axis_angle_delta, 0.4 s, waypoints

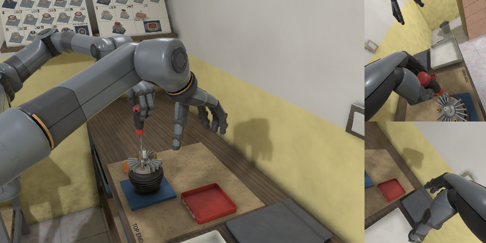R 514 -335 418, 0 1 -100, 94 35 0, 96, tips 17 -13 122, 29 106 123, 6 107 125, -18 107 121. L 491 -13 349, -4 -3 -100, -30 95 -2, 25, tips 17 -26 123, 26 -70 125, 6 -65 123, -14 -43 57. Base. Camera 223 -862 738, 40 81 -43, 89 -45 -2

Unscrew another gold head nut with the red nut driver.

right position: 0.0 0.0 0.0; rotation: -0.82 -0.57 0.07 0.4; thumb: 0.0 0.0 0.0; index: 0.0 0.0 0.0; middle: 0.0 0.0 0.0; ring: 0.0 0.0 0.0
left position: 0.0 0.0 0.0; rotation: 0.08 -0.05 1.00 34.4; gripper: 1.0; thumb: 0.2 -1.4 -0.4; index: -0.1 1.1 -0.3; middle: 0.0 0.3 -0.1; ring: 0.0 0.0 0.0
base: 0.0 0.0 0.0
